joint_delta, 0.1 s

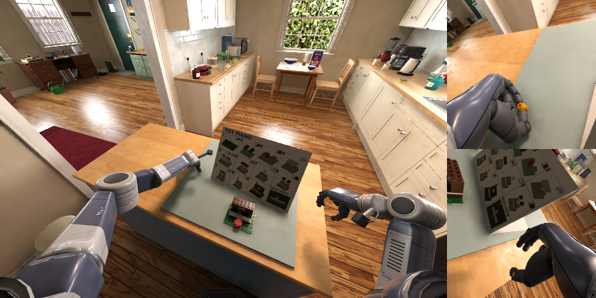R joints 91 28 -51 109 52 -96 -36, 380 -394 1014, 0 1 -100, 95 30 0, 40, tips 15 19 124, 24 74 125, 6 75 125, -10 40 66, -22 39 60. L joints 11 68 -99 34 51 -38 73, 719 136 877, 7 -18 -98, -93 -37 0, 6, tips 17 -31 107, 18 -59 108, 6 -44 74, -10 -40 66, -21 -40 59. Torso joints 685. Base. Camera 118 -2 1555, 75 -1 -66, -1 -100 0

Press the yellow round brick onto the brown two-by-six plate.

R500500500500500500500499t500500500i500501500m500500500r500500500l500500500 L500500500500500500500494t501488494i502511493m500500498r500500498l500500497
